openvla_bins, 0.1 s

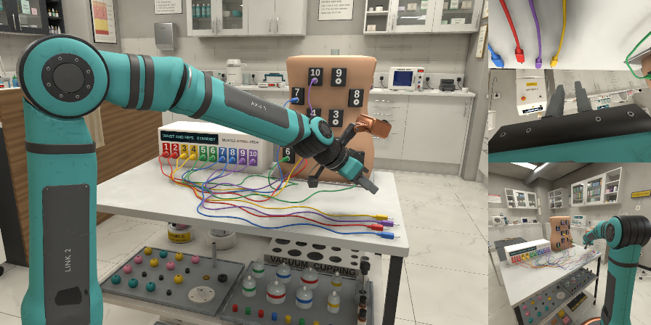R 329 64 971, 75 56 36, -25 -26 93, 21. Camera 411, 0 -96 -27

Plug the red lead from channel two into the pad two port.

126 133 121 128 143 132 48
